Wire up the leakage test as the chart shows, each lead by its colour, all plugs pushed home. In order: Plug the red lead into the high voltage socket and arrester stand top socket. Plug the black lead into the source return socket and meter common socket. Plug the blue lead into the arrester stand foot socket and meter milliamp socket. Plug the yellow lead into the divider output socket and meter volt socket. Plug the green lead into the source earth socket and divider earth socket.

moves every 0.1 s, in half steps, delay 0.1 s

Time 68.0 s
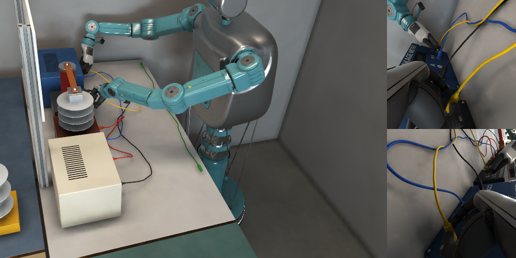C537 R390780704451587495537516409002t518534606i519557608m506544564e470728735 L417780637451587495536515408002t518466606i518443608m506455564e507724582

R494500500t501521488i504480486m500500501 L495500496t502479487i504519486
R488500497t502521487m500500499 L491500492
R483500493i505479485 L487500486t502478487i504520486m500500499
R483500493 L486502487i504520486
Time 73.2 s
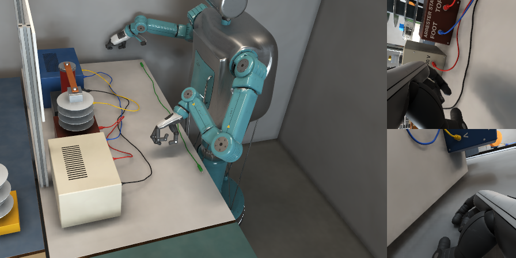C537 R423774763474584547412500452018t520523606i517569607m506543574e527737762 L502775572509586450598502522016t517475606i517431608m506457574e557741539

hold
Rt488497499
Rt488497499
hold
Rt488498498
Rt489497498
Rt489496499
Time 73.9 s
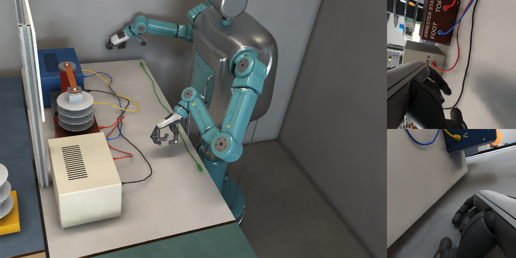C537 R423774763474584547412500452018t518523605i517569607m506544574e527738761 L502775572509586450598502522016t517475606i517431608m506457574e557741538

hold
Rt490495499
Rt490494499
hold
Rt491494499
Rt492494499
hold
Rt493494499
hold
Rt494494499
hold
Rt494494499
Rt494494499
Rt495494499
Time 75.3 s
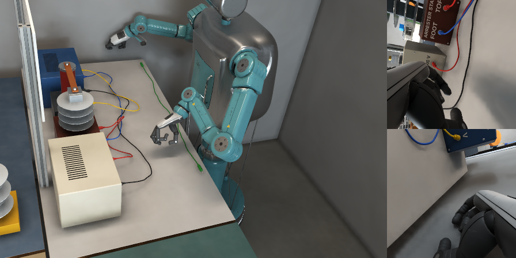C537 R423774763474584547412500452020t519522606i517569607m506544574e527738761 L502775572509586450598502522016t517475606i517431608m506457574e557741538

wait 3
B498502500
Rt495494499 B491508500
B480518500
B470528500
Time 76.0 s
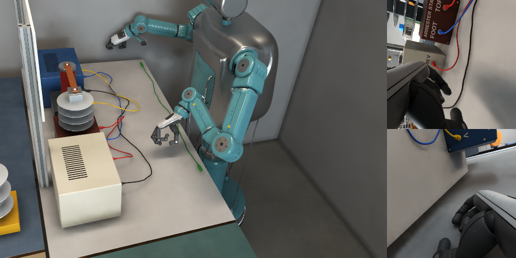C537 R424774763474584547412500452021t519520606i517569607m506544574e528737761 L503775572510586450598502522016t517475606i517431608m506457574e559741538

Rt499499500 B463535501
Rt501505500 B460538501
Rt502507500 B461537501
B467532500
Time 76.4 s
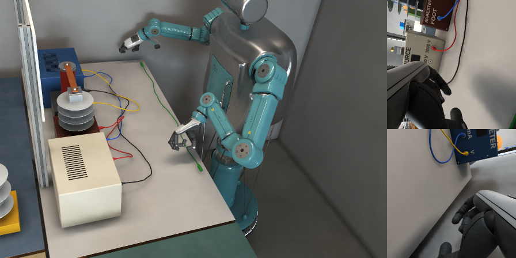C537 R444774757473584547413500450023t516518606i517569607m506544574e548737754 L523775564509586450598502522016t517475606i517431608m506457574e579741531

B475524500
B486513500
hold
hold
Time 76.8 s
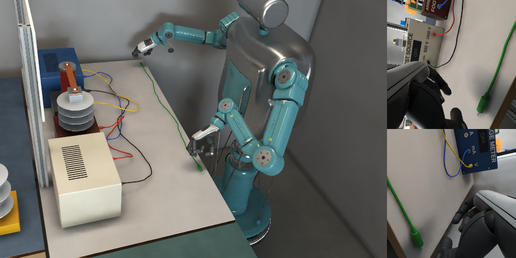C537 R460774751473584546414500450017t517524606i517569607m506544574e563736749 L539775559509586450598502522016t517475606i517431608m506457574e594741525

hold
hold
hold
hold
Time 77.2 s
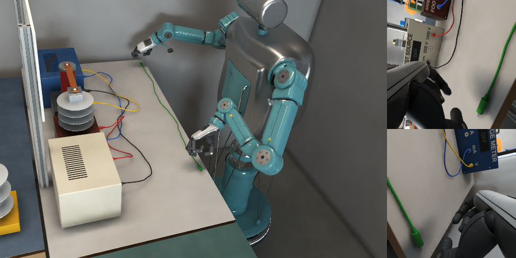C537 R458775752473584546414500450017t517524606i517569607m506544574e562736749 L538775559509586450598502522016t517475606i517431608m506457574e593741525

hold
hold
R504520506500508500500 L503522497498492499500
R507544514500516500500 L506544496499482497500
R510558517498520499500 L506556496498478495500
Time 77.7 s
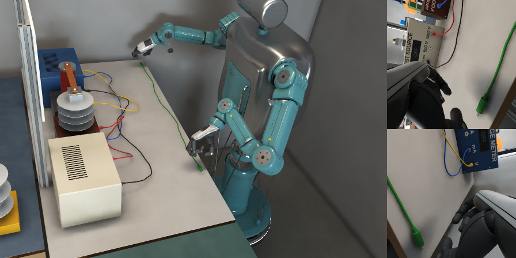C537 R459775752473584547413500450017t517524606i517569607m506544574e563737748 L538775559510586450597502523016t517475606i517431608m506457574e593742526

R508558517498520499500 L506556496497480497500
R507554509500512500500 L505552498499488497500
R505542504 L502542501500496500500
R502524501 L500524500
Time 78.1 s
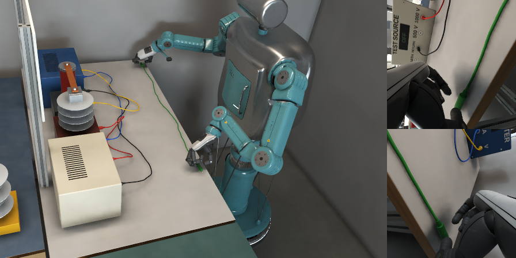C537 R461788755481585549407500463017t517524606i517569607m506544574e563744743 L540788558520585451593500537016t517475606i517431608m506457574e595747530

hold
hold
Ri500498500m500500499
Rt500502499i501496499m500500497 Lt500497500i500503500
L499500502t501495500i501505500
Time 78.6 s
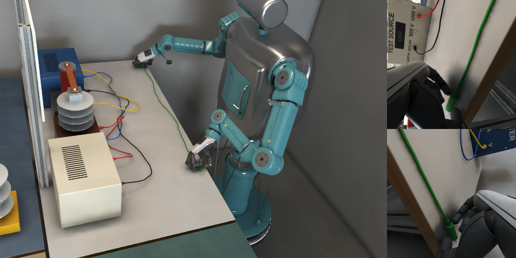C537 R461791755480585549407500463017t517525606i517569607m506544574e564744742 L540791558519585451593500537016t517475606i517431608m506457574e596747531

Rt500502499i501496499m500500497
Rt500503500i500497500m500500497 Li501505500
Rt500504500i500496500m500500497 Li500505500
R501498498t500504499i500496499m500500497 Lt500499500i500505500
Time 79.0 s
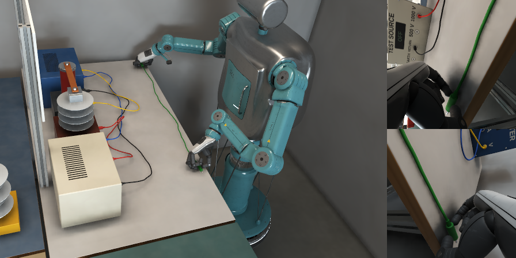C537 R461791755480585549407500463012t517527605i518564606m506544570e564744742 L540791558519585451593500537009t518470606i518436608m506457574e595747531

Rt501505499i501495499m500500497 Lt500498500i501505500
Rt501505499i501495499m500500497 Lt500497500i501505500
Rt501505499i501495499m500500497 Lt500496500i501505500
Rt500501502i500499503m500500508 Lt500496500i500502500
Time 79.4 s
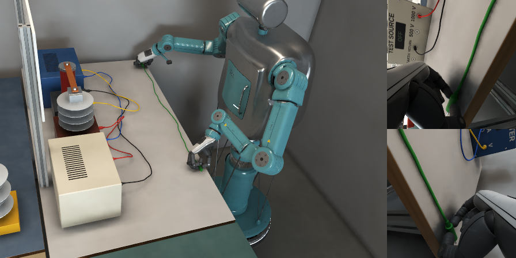C537 R461791755480585549407500463005t518532605i519560606m506544567e564744742 L540791558519585451593500537005t518469606i519441608m506457574e595747531

Rt500499501i500501501 Lt500499499i500501499
R499498502t500501499i500498499m500500505 L500500500t500497498i500503498m500500498
R500484500t500503498i500496497m500500497 L500492500t501495496i501506496m500500497
R499468497500498500500t500501499i500498499m500500497 L500482500500502500500t501497498i501504498m500500497
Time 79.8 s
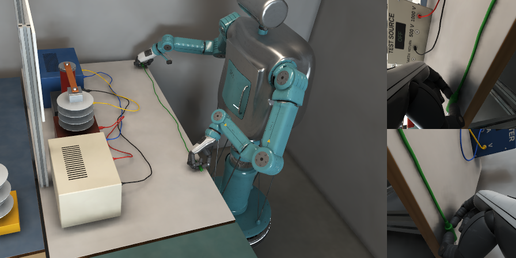C537 R461791755480585549407500463003t518533606i519559607m506543573e564744742 L540791558519585451593500537002t518467606i519443608m506457574e595747531

R497452481500484500500t500502500i500498500m500500497 L499472497500516500500t500499499i500503499m500500497e496480479
R494446463498470499500m500500497 L493466495501530498500m500500497
R490450437498462499500 L487464490502538496500m500500497
R487458418499462497500t500503499i500497499m500500497 L480462485501538498500i501503498m500500497
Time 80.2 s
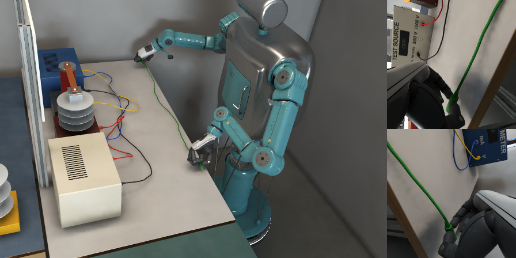C537 R460782751475585547412500453002t518534606i518558607m506543569e564739747 L539786558514585449596500526002t518466606i518443608m506457570e595744527

R486468405499462497500t500502499m500500497 L470462478501538498500m500500497
R484476400499462497500m500501498 L462462473501538498500t500498499i501504498m500500497
R485482398498460499500 L456466466501538498500t500499499i501503498m500499498
R485484398498460499500t500503499m500501499 L452470464503538499500t500498499m500499498
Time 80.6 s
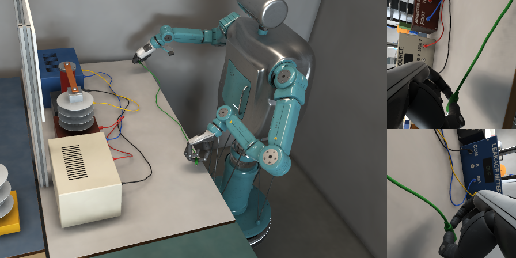C537 R458775735466585539426501433002t518534606i518558607m506543565e559734751 L534779554503585447600498502002t518466606i519443608m506457566e598734518

R485484398498460499500i501496498e447484501 L449476463503540499500i501504498m500499498
R483484397498462499500t500504498i501495497m500501499 L449478461501540498500t500497498i500505497
R486486396499462497500t501505498m500501499 L449480461502538496500t500496498i500506497
R485486398499460497500t501506497i501494496 L447482460503538497500
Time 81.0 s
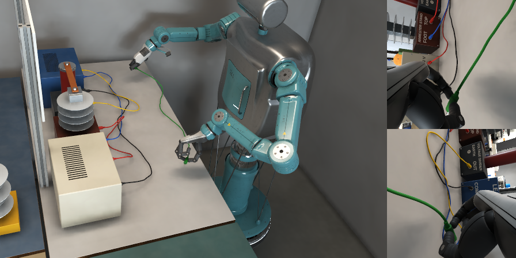C537 R454772712457586528448501414002t518534606i518558607m506545564e548730752 L523773547489585449596497473002t518466606i519443607m506455564e601722511

R485484398496460498500m500500499 L447482460503538499500t500495497e501454483
R485484398496462498500t500507497i501493497e436506466 L449482461503538499500t500494497i502508497
R486484396498462499500e435520453 L450482464503540499500
R484486395498460499500e435524444 L450484464501540498500
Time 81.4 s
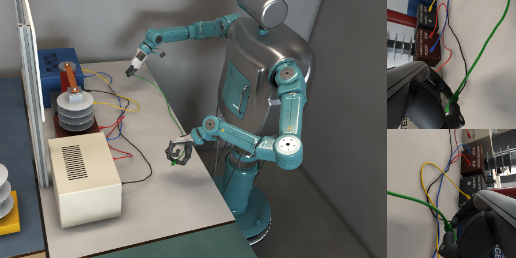C537 R450768688452587513477502403003t518534606i518558607m506545563e534728748 L510768538476586456583495445002t518466606i519443608m506455563e601713507

R484486395499460497500e436524436 L454484465501538498500
R485484398497460497500e437522428 L459484469501538498500
R487484403496460498500 L463486474503540499500
R488486412498462499500 L468488478503540499500
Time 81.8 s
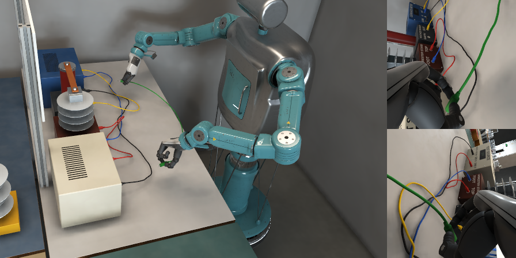C537 R447765665452588498506501400002t517534606i518558608m506545563e520733734 L500765531466587464565494424002t518466606i520444608m506455563e597707506

R489488424498462499500 L471490481501538498500
R493490436498464499500 L477492483501536498500
R493492451500478500500 L481494488500524500500
R495494465500492500500 L484494491500510500500
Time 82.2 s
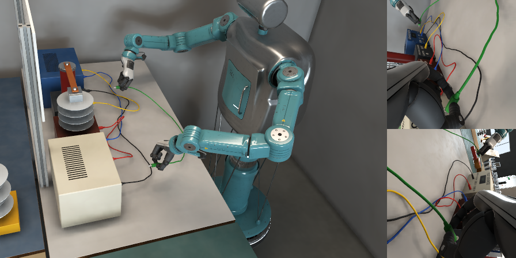C537 R445763649454588485531500405002t517534606i518558608m506545563e510733720 L494763527459588475544495410002t518466606i520444608m506455563e590707507

R497498481 Lt500495498i500507496m500500499
Lt500497499i499504497
Lt500498499m500500501
L501500498
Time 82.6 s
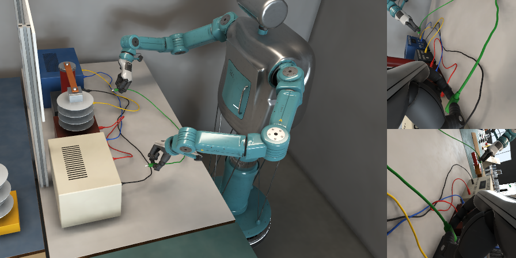C537 R444762643455588482537500407002t517534606i518558608m506545563e507733716 L491762526457588478537495407002t518466607i519443608m507455563e588707508

Li501504498m500500502
B505504500
B514514500
B524525500
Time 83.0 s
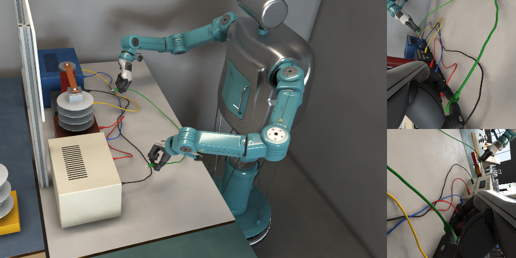C537 R444762643455588482537500407002t517534606i518558608m506545563e507733715 L491762526457588478537495407002t518466607i519443608m506455564e588707507

R499500493 B529531500
Rt501507497i502492495 B528528501
B519519501
hold
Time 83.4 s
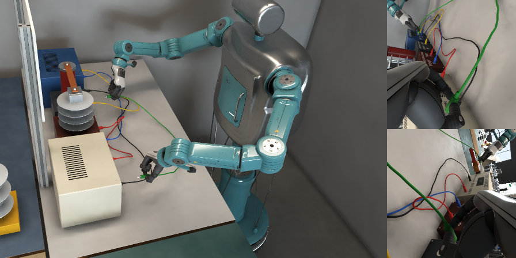C537 R438762626455588482537500407002t517534606i518557608m506545563e501733700 L485762509458588478538495407002t518466607i519443608m506455565e582707492

hold
hold
hold
hold
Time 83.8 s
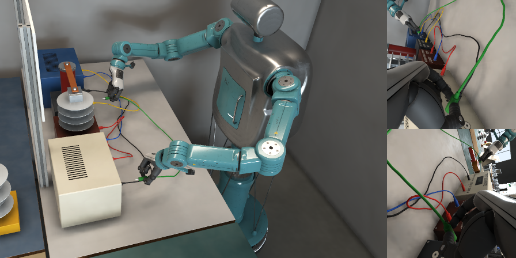C537 R437762625455588482537500407002t518534606i519557608m506545563e500733698 L485761508457588478538495407002t518466607i519443608m506455565e581707490

hold
hold
R487504494 L487504494
R474508489 L473508491
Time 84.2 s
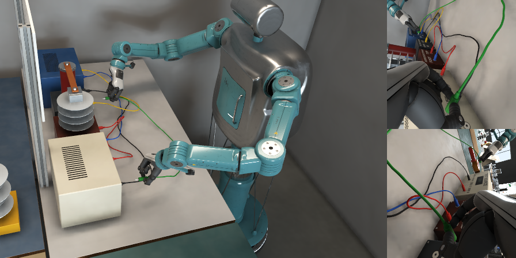C537 R437762625455588482537500407002t518534606i519557608m506545563e500733698 L484762507458588478538495407002t518466607i519443608m506455565e581707490

R467510486 L464510489
R466508488 L464508487
R472508490 L470506489
R480506491 L478506491
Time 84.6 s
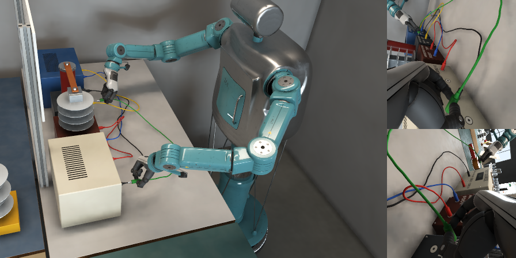C537 R432763622456588482537500407002t518534606i519557608m506545563e497732692 L479763505458588478537495407002t518466607i519443608m506455565e575709493

R489504495 L487504494
R496502498
hold
R500498500
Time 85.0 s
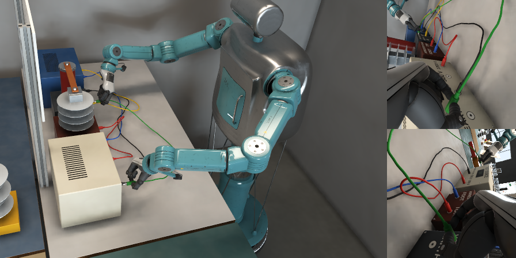C537 R428765621455588482537500407002t518534606i519557608m506545563e496732689 L475764504458588478537495407002t518466607i519443608m506455565e571710494

hold
hold
R496528498 L496530498501502498500
R494556498 L495558496502502496500
R494566498500502500500 L493566495502502494500
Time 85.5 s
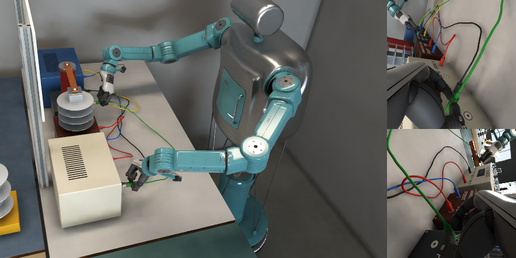C537 R428768621455588482537500407002t518534606i519557608m506545563e496732689 L475769504458588479537495407002t518466607i519443608m506455565e571711495

R496552498500502500500 L493554495502502496500
R498536499 L496540498
R499524497 L498526499
R496512498 L496512498
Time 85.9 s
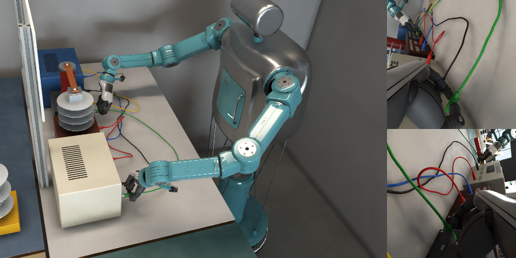C537 R427778620455588482536500407002t518534606i519557608m506545563e497735686 L473779503460589480536495407002t518466607i519443608m506455565e566717500

R494504498 L493504497
R493500497 L492500499
R493502495 L492500499
R493500495 L494502499
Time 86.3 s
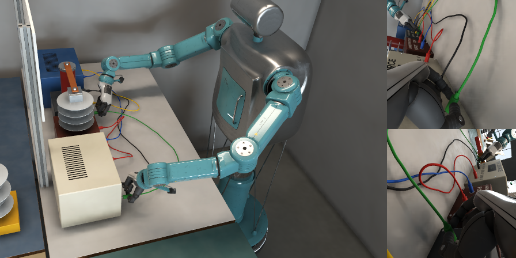C537 R425779620455588482536500407002t518534606i519557608m506545563e497735684 L472780502460589480536495407002t518466607i519443608m506455565e564717501

R493500495 L494502499
R494500498 L494500498
R494500498 L493498495
hold
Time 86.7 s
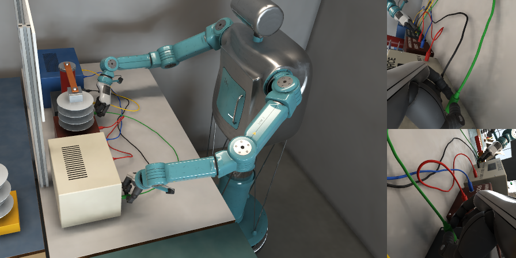C537 R424779619455588482536500407002t518534606i519557607m506545563e496735683 L471780502460589480536495407002t518466607i519443608m506455565e563718502

Li501505497
Lt500497499
R496500500 Lt500496498i501506496m500500499
Li501507496
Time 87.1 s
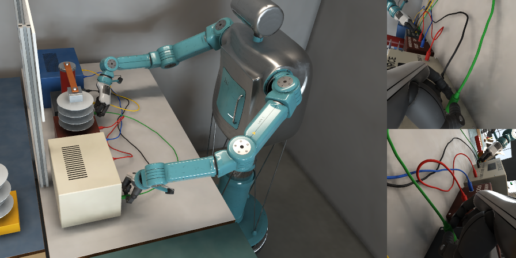C537 R424779619455588482536500407002t518534606i519557607m506545563e496734682 L471780502460589480536495407002t518466607i519443608m506455565e562717503

Lt500494498
Rt501509496i501491495 Lt500492496i502510494
Rt502516491i502485490m500500501 L496500498t501485492i503515490
R496500498t503521487i504481486 Lt502479488i504520486
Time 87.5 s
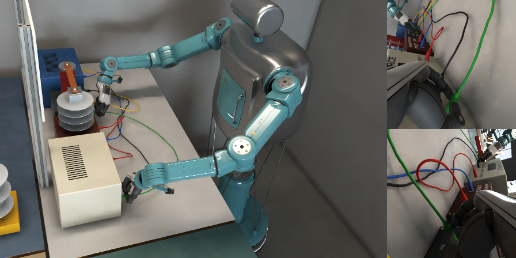C537 R424779619455588482537500407002t518534607i519557607m506545563e496734682 L471780502460589480536495407002t518466606i520444608m507455564e562717503

R490500498 L491500496t501481489i503518487
R484500497t502522487 L486500492t502479487i504520485m500500499
R480500496t502523486i504481487m500500499 L482500490
R480498496 L482498490
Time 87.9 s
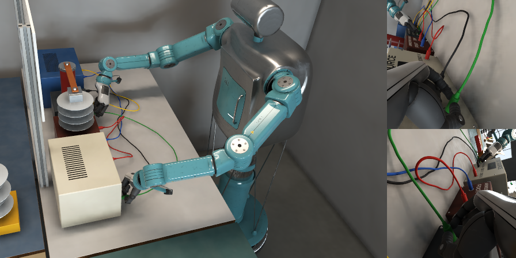C537 R423779618456588482537500407002t519534607i519556606m506545564e495734681 L469780501460590480535495407002t519466607i519444608m507455563e560718504

R479498498 L481498488
R479498498 L484498487
L489496491
R486498498 L490496493
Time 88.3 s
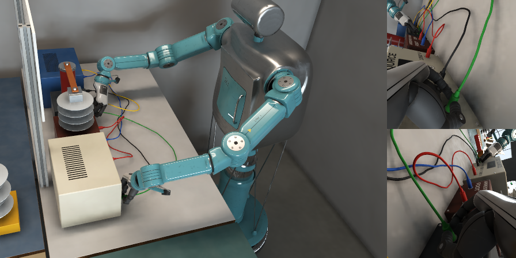C537 R422779618456588482537500407002t520534607i519557606m506545563e494732678 L468780501460590481535495406001t520466606i519443608m507455563e557717507

R486498496 L487498494
R487500494 L486498496
L487498494
R486502498 L488498493500498500500
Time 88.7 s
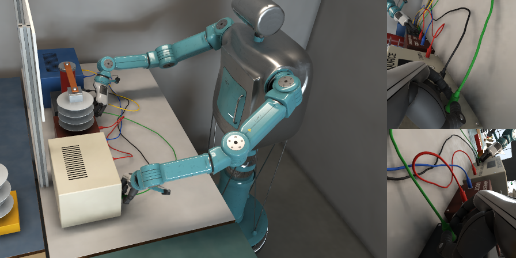C537 R421779618456588483537500407002t521534607i519557606m506545563e494732678 L468780501460590480535495406001t520466606i519444608m507455563e557717507

Lt499480488
hold
Rt500523485i504481489
hold
Rt499518489i503486492 Lt499485492i503516490
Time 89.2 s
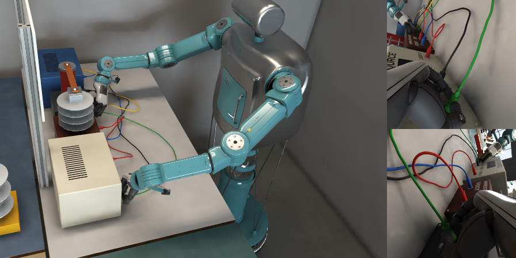C537 R421779618456588482537500407002t521534607i519557606m506545563e494732678 L468780501461590480535495406001t520466606i519443608m507455563e556717507

R492500499t499506497i501495498 L491500496t500495498i501506497
R498500499t499499500i501500500 L496500498t500501500i500499500
R500502500t499498500i500501500 L498500499
R501500503t500497500i500502500 L502498501t500502500i500498500
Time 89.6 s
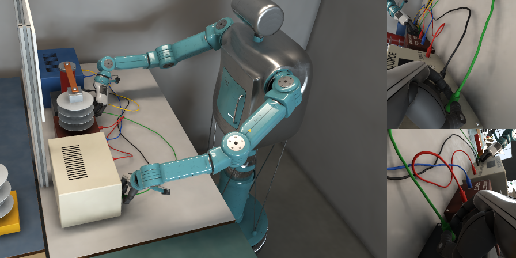C537 R421779618455588482536500407002t521534607i519557607m506545563e494732679 L468780501460590480536495407002t520466606i519443608m507455563e557717506

R507486505t500497501i499503500 L507484505t500503500i500498500e514486482
R517470507t500495500i499506500m500499502 L517468507t499506500i499493500m500500502
R529454513t498491499i499512500m500499505 L530452511t497511500i498488500m500501506
R545446517t497487500i498516501m500498507 L543444516t496514501i497484500
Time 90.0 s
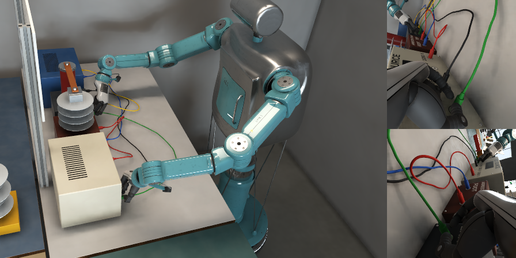C537 R423776619455588483536500407008t521530608i518560606m506545563e495733682 L469777502460590480536495407007t520470606i519440608m507455563e561715502

R560442523t495491499i498513501m500499507 L560440523t497510501i498488500m500500506
R574444530t497494500m500500506 L576440531t498505500m500500506
R582446533 L583444534
R582452533m500500503 L583450534e582464466
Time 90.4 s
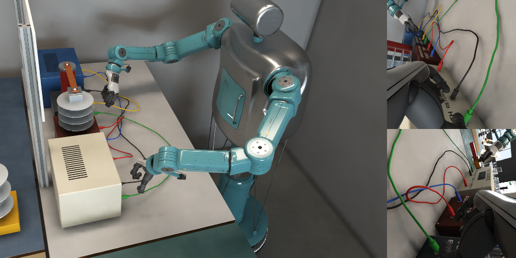C537 R435764623455588483536500407026t516518607i516576607m506543571e500734695 L481765506460589479536494407028t516483607i516424608m507456571e576709492

R574462530 L578460531m500500501
R565468526m500500501 L569468527
R553474523 L556474522
R540480517 L543480516m500500501
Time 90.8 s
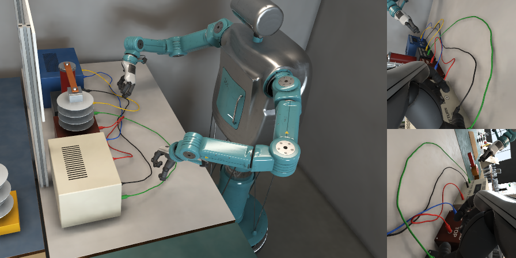C537 R451755630455587483536500407028t516517607i516577607m506543574e506733709 L498755513460589479536494407028t516483607i516424608m507456574e592703486

R522490509 L523490508
L508498501
hold
R500500500
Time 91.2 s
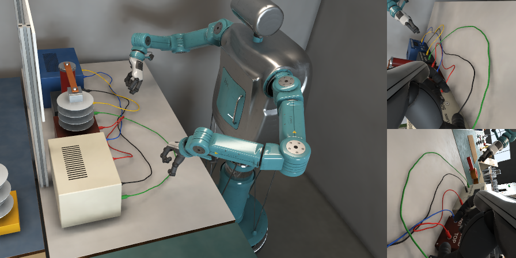C537 R457753632455588483536500407028t516517607i516577607m506543574e509731714 L504753515460589480536495407028t516483607i516424608m507456574e597701485

hold
hold
hold
hold
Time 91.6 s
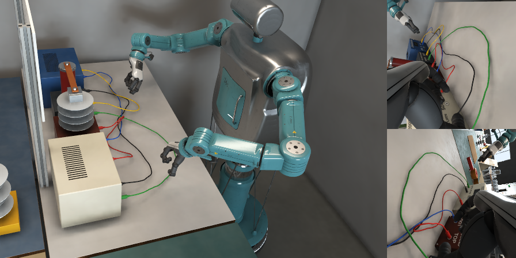C537 R457753632455588483536500407028t516517607i516577607m506543574e509731714 L504753515460590480536495407028t516483607i516424608m507456574e597701485

hold
hold
hold
hold
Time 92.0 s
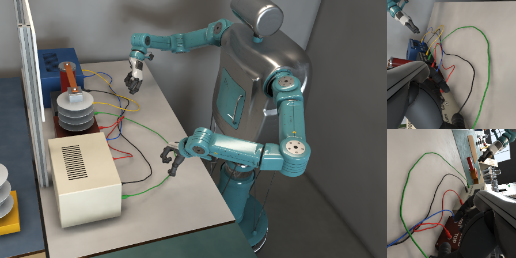C537 R457753632455588483536500407028t516517607i516577607m506543574e509731714 L504753515460590480536495407028t516483607i516424608m507456574e597701485

done
